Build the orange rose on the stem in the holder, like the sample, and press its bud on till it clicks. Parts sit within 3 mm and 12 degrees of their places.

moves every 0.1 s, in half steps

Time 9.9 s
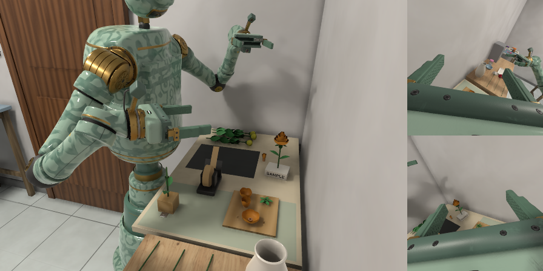C525 R498556395592507538538505408110e396596402 L549529506519506402402493480110e517586595

hold
B498498496
B491494486
B482488472
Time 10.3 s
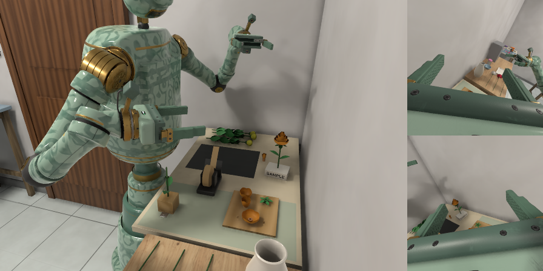C525 R493557393593507535535505407110e392596402 L547530503517506402402493483110e517586592

B474482459
B469478450
B466477445
B465477444
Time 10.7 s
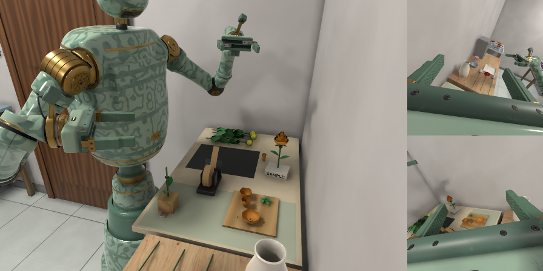C525 R463557382597506523523505403110e363596405 L531529484503507400400493496110e514586576

B467478448
B471480455
R502500501 L502500501 B478485464
B486490477
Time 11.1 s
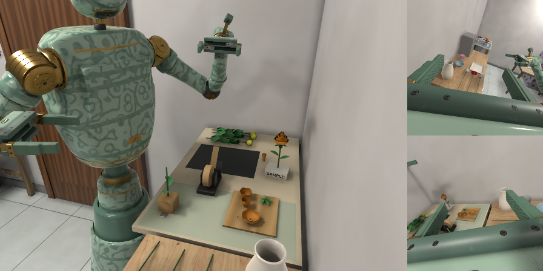C525 R429557376599506508508505400110e336596413 L511529466489507401401494511110e509586561

hold
hold
hold
hold
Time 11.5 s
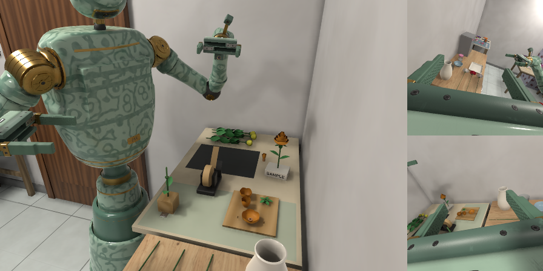C525 R429557376599507508507505400110e333596413 L512529466488506401401493511110e508586559

hold
L507518495506496501460
L519542489512492504500
L531566482520486505500
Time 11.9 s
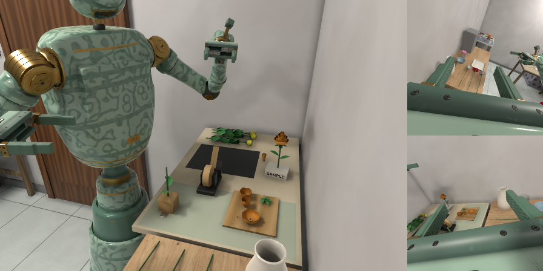C525 R429557376599507508507505400110e333596413 L513534464491511401401492508075e508586561

L538584477526482506500
L542594474528480507500
L545598473530480508500e500502500
L546600474530480508500
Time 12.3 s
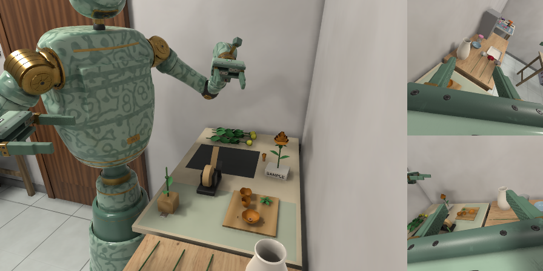C525 R429557376599507508507505400110e333596413 L523556458505533406402486490070e507586563

L546600474530478508500
L544598475530478506500
L543598477530478506500
L543598477531478509500
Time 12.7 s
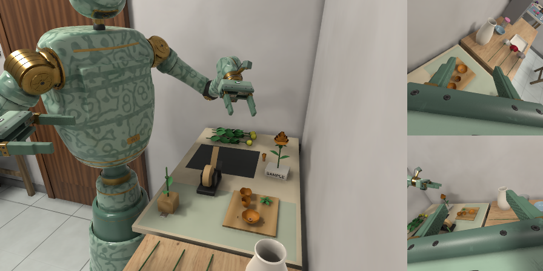C525 R429557376599507508507505400110e333596413 L533578452517553417406485471070e509586559

L544598475531478509500
L546598476530480508500
L543596477530480508500
L540596478530478508500e516490450
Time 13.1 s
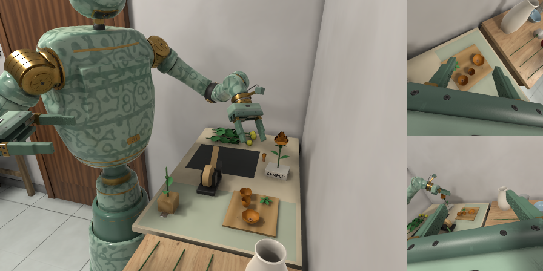C525 R429557376599507508507505400110e333596413 L542597447523569432411487456070e511586549

L542596478530478506500e525474450
L542594478530480506500e529464445
L542592478530480508500e526464435
L538582483528480507500e520466432
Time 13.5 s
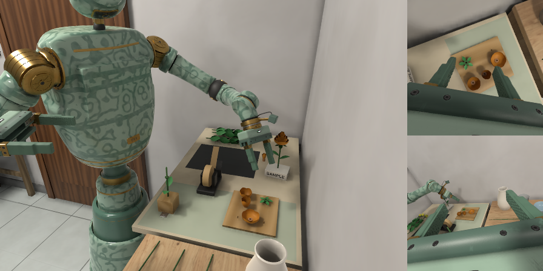C525 R429557376599507507507505400110e333596413 L552621442528585456421495439070e516580537

L529568487524482505500e515468434
L521558490516488504500e508476448
L515554492508492502500e502486461
L509550495504496500500e499494475
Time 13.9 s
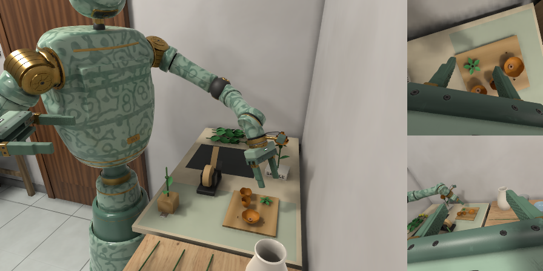C525 R429557376599507508507505400110e333596413 L556633440529590468426500433070e518575526

L504540497e498500486
L500522500e498502495
hold
hold
hold
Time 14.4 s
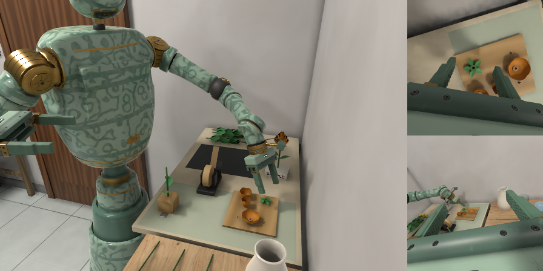C525 R429557376599507508507505400110e333596413 L556639439529590469426501432070e517575524

L496516503499500502497
L494532504499500502497
L491544505500500500497
L491550505498500499500
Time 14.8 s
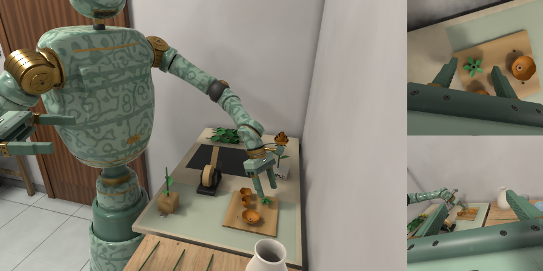C525 R429557376599507508507505400110e333596413 L555645440529591469426500432064e516578523

L494548504498500499497
L497536501
L499520502500500500497
L499510502
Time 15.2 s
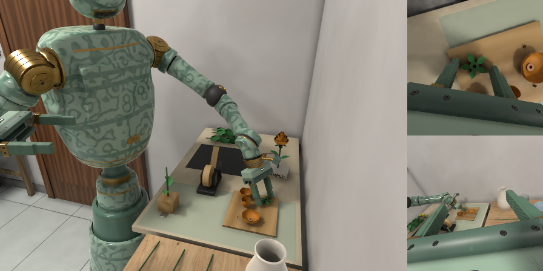C525 R429557376599507508507505400110e333596413 L554653440529590468426499432058e513581522

L500504500500500500497
hold
L500502500500500500497
hold
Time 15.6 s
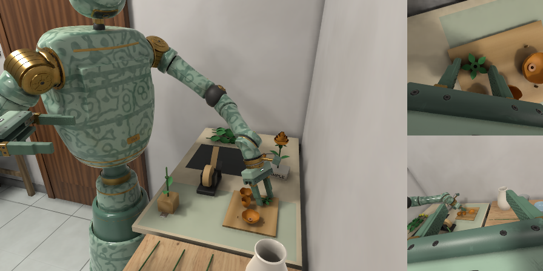C525 R429557376599507508507505400110e333596413 L555653440529590468426500432052e513582522

L500502500500500500497
hold
L498502499500502500497
hold
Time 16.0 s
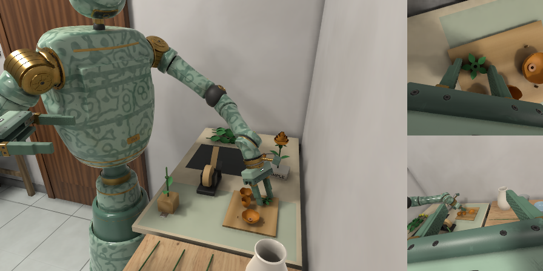C525 R429557376599507508507505400110e333596413 L555653440529590468426500433049e513582522

L497502501499500502497
L499502502499500502497
L499502502500500500497
L499502502500500500497
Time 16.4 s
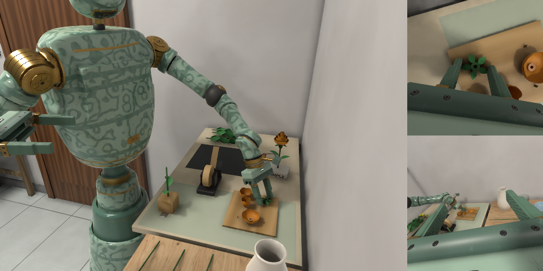C525 R428557376599507508507505400110e333596413 L554653440529590468426500433049e513582522

L499498502500500500497
L499482502502500501497
L497464501500500500497
L487454500500502500497
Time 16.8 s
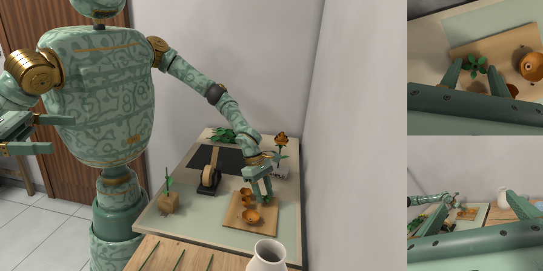C525 R429557376599507508507505400110e333596413 L554650440529590468426500433049e514580523

L471452499499506502497
L448456501499512502497
L429462503500518500497
L415462505502520501497
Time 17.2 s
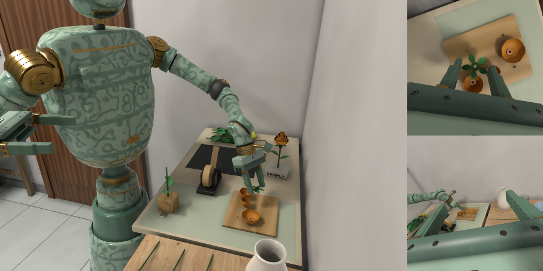C525 R429557376599507508507505400110e333596413 L544640441526590465421500439049e517577530

L406458505502522501497
L403458503500522500497
L403458503500522500500
L403458503501522503497
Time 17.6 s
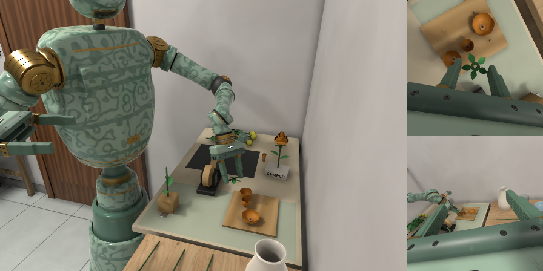C525 R429557376599506508507505400110e333596413 L523631442521590462412500453049e519574534

L404458504501522503497
L402458505502524501497
L402458505502524501497
L403458503500522500500
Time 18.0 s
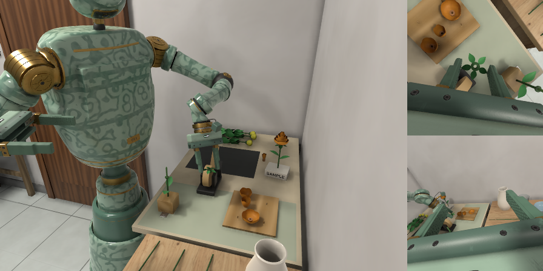C525 R429557376599507508507505400110e333596413 L505623443515590460406500466049e520571533

L403458503500522500500
L403458503501522503500e507472459
L406458505502522501497e509462451
L413462504502520501497e503470450
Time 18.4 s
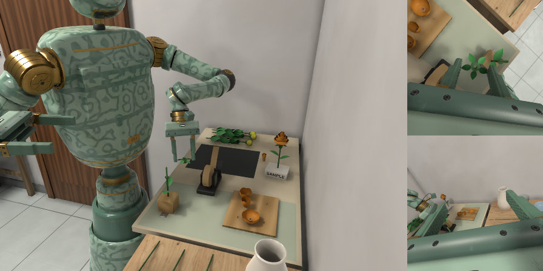C525 R429557376599507508507505400110e333596413 L484614444508590458402500482049e522566525

L425470503502518501500
L448484501500512500497
L470496501499508502497e496490480
L488500501499504502497
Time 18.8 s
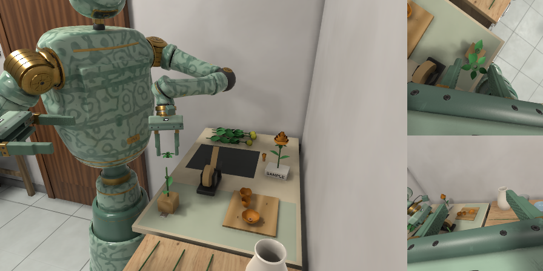C525 R429557376599507508507505400110e333596413 L470609444503590458400500494049e521563517

L497500501500502500497
L499500502500500500497
L500500500500500500497
L499500497500500500497
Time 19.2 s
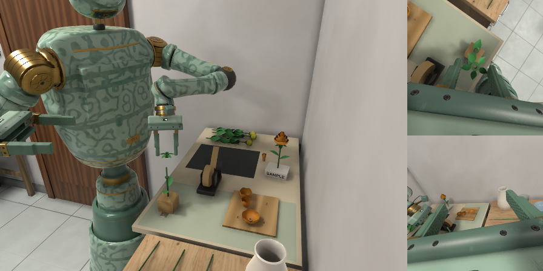C525 R429557376599507508507505400110e333596413 L469609444503590457400500494049e521562517

L500502482500500500497
L501506467500500500497
L502508461500500500497e493494470
L500508464500500500497e495484471
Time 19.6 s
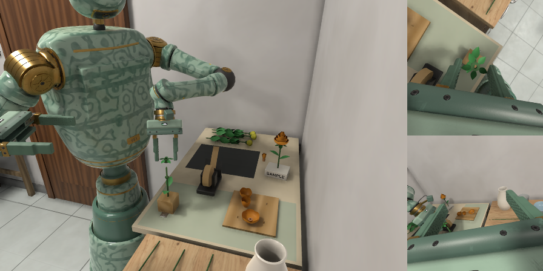C525 R429557376599507508507505400110e333596413 L469610438502591458400500494049e520562513

L500508478500500500497e495490482
L500512491500500500497e497502496
L500520500
L499524502
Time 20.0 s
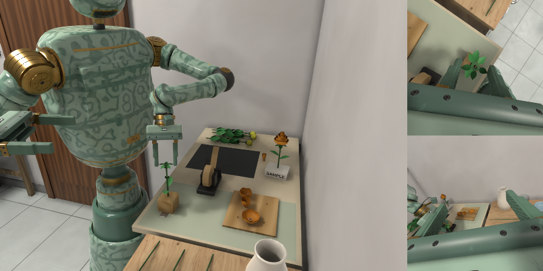C525 R429557376599507508507505400110e333596414 L469613435502591458400500494049e519562510

L500528500
L500532500
L499532502
L499528502
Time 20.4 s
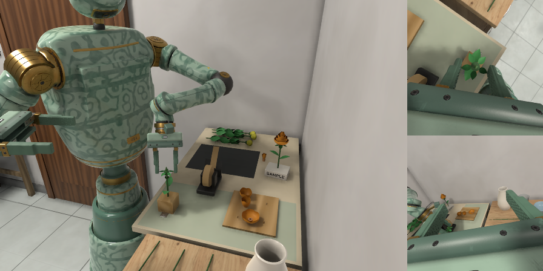C525 R429557376599507508507505400110e333596414 L469620435502591458400500494049e517566511

L500518500
L500508500500500500511
hold
hold
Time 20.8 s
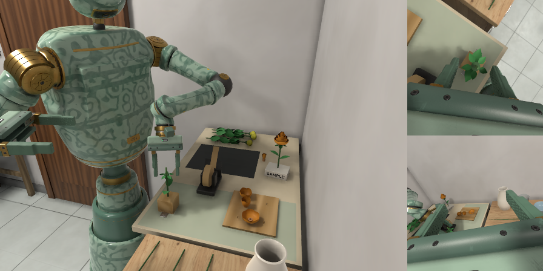C525 R429557376599507508507505400110e333596414 L469623435503591458400500494060e517568512

hold
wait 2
L499478502
L502456501500500500508
L513440497500498500500
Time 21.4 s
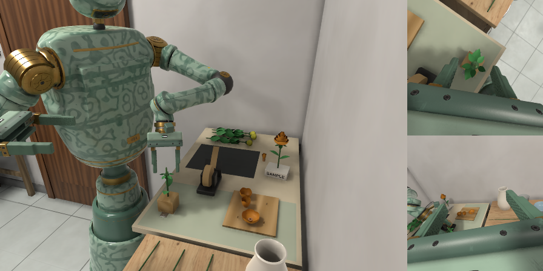C525 R429557376599507508507505400110e333596414 L470618435503591458400500494068e518565511

L523434494500496500500
L530454493500496500500
L531482491500496500500
L531496491498494499500
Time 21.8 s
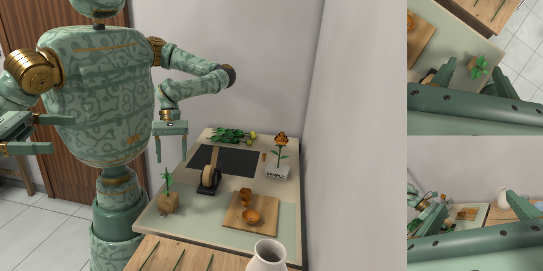C525 R429557376599507508507505400110e333596414 L475609434504591458400500491068e520559512

L534502490498494499500
L552512486500492500500
L574522481499490502500
L587536478497486501500
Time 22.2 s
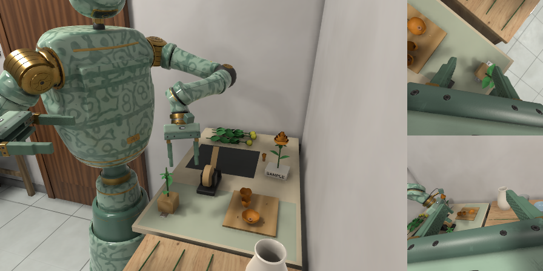C525 R428557376600507508507505400110e333596414 L487611430506590458401500485068e521560516

L592548476496484498500
L595552476496484498500
L595552476498484499500
L595552476498484499500
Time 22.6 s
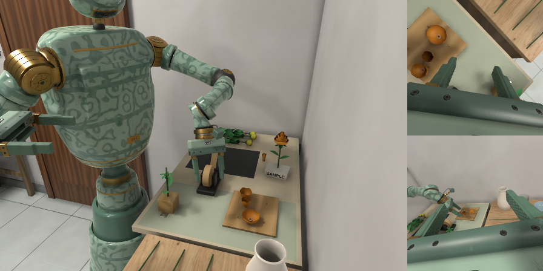C525 R429557376599507508507505400110e333596414 L508622425511590457404499474068e520565518

L593552475498484499500
L593554475496484498500
L591550474497486496500
L580546479499486497500
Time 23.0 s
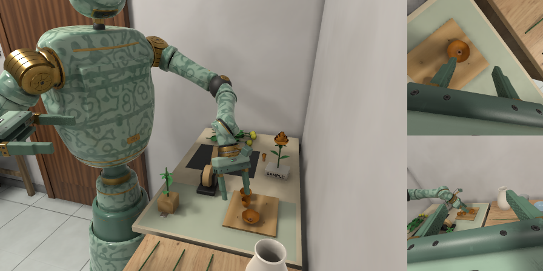C525 R429557376599507508507505400110e333596414 L526633420516589458407499464068e516571513

L564538483498488499500
L541536489498492499500
L519532494
L504520496
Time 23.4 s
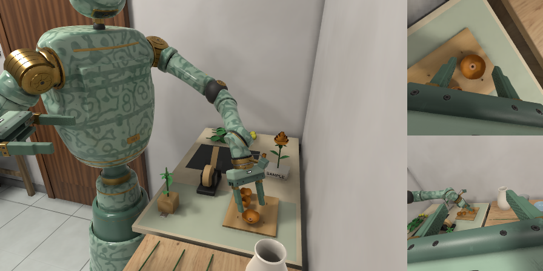C525 R429557376599507508507505400110e333596414 L538642417519589459410499457068e512574507

hold
hold
hold
L499512502
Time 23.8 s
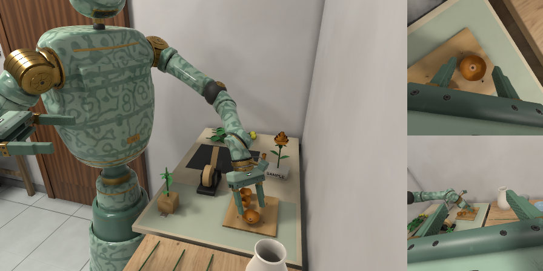C525 R429557376599507508507505400110e333596414 L538643416519589459410500457068e512574507

L500524500498500499497
L500526500
L499524502501502498497
L499518502
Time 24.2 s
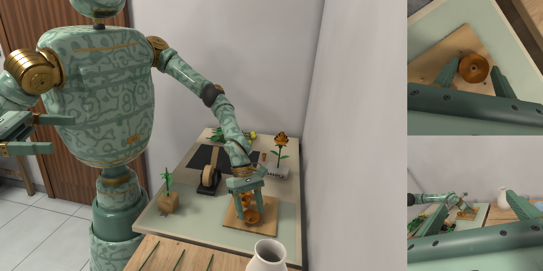C525 R429557376599507508507505400110e333596414 L538649417519589458409500458062e509577506

L500508500500500500497
L500502500
L500500500500500500497
hold
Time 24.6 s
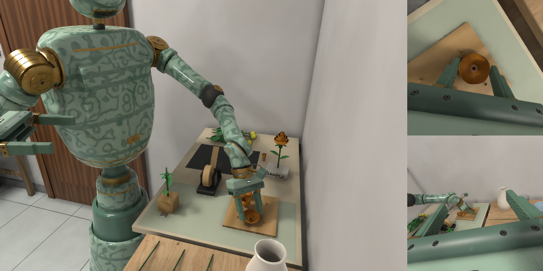C525 R429557376599507508507505400110e333596414 L538650416519589458409500458056e509577505

L500500500500500500497
hold
L500500500500500500497
L499496502500500500497
L499478502500500500497
L495458502500500500497
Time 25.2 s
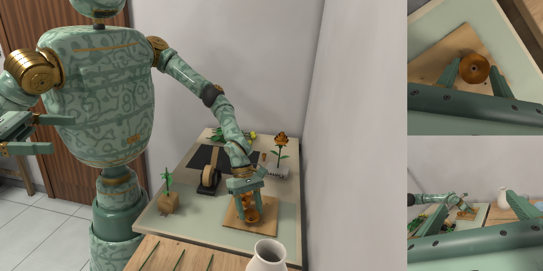C525 R429557376599507508507505400110e333596414 L538648417519589458409500458056e510577506

L472444506500504500497
L444440514500508500497
L421442519500512500497
L406448523500516500497
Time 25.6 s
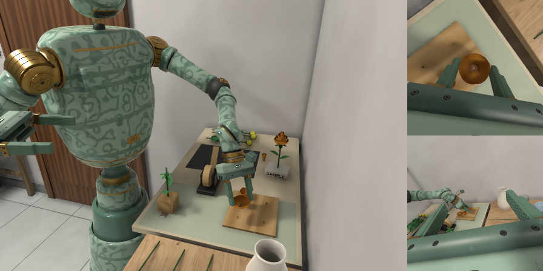C525 R429557376599507508507505400110e333596414 L530637419518589457408500462056e516572514

L401450524500516500497
L400452526502516501497
L401450524502516501497
L401450524501516503497
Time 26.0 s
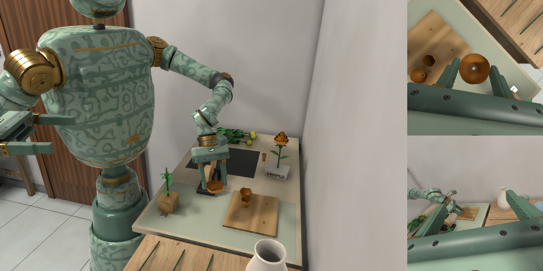C525 R429557376599506508507505400110e333596414 L509626424514588455404501473056e519568518

L401448524501516503497
L401450524502516501497
L401450524502516501500
L403452524502516501500
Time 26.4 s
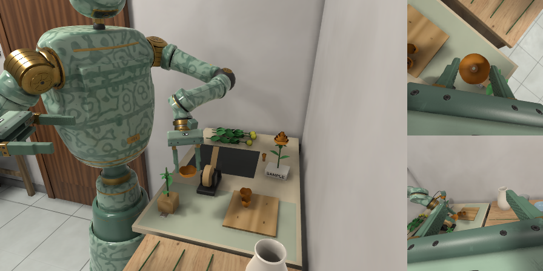C525 R429557376599506508507505400110e333596414 L485614430507589454401501485056e520563516

L417458519500514500500
L435468515500512500500
L457490510502508501497
L477506506502504501497
